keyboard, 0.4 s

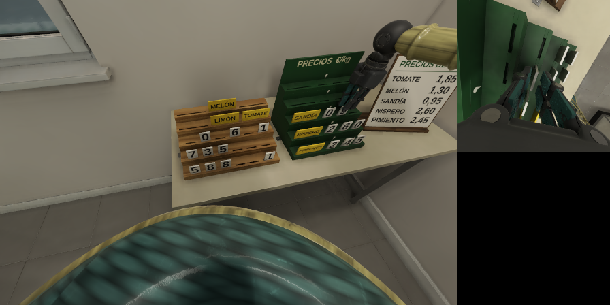R 487 428 575, 0 100 -1, 21 0 -98, 20. Base. Head 18 53. Camera 602, 0 80 60, 100 0 0

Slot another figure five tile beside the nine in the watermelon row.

> a57 r22 s18
